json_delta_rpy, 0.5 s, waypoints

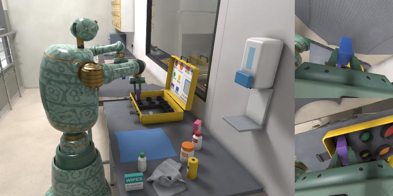R 504 83 84, -2 -14 -99, 96 -26 2, 23. L 500 351 177, 0 -26 -97, 100 -1 0, 33. Base. Camera -202 -1257 663, 47 80 -38, 87 -50 3

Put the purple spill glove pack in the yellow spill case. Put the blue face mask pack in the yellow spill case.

{"right": {"position": {"x": 0.5, "y": -0.5, "z": -10.7}, "rotation": {"roll": 0.5, "pitch": 0.0, "yaw": 0.2}, "grip": 0.17}, "left": {"position": {"x": 0.0, "y": 0.0, "z": 0.1}, "grip": 0.26}, "base": {"forward": 0.0, "left": 0.1, "turn_left": 0.0}}
